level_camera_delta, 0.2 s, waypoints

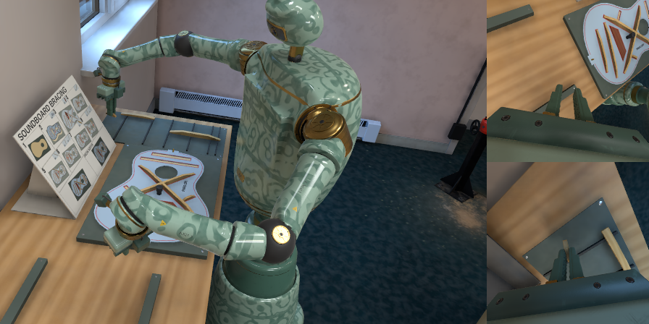R -393 881 1576, -1 100 0, 43 0 90, 7. L -149 772 759, -11 90 42, 71 -23 67, 22. Base. Camera 940, 8 55 83, 99 -15 0

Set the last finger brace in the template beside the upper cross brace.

R516482486500501500493 L500500500 B500500500
